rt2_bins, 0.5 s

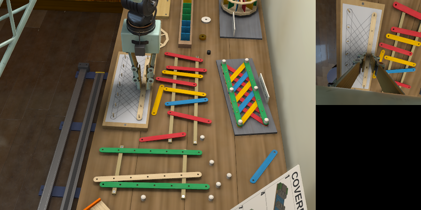R 412 701 42, 1 0 -100, 100 0 1, 17. Camera 554 -377 1079, -6 68 -73, 100 8 0

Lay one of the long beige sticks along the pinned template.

0 128 128 128 128 130 128 219
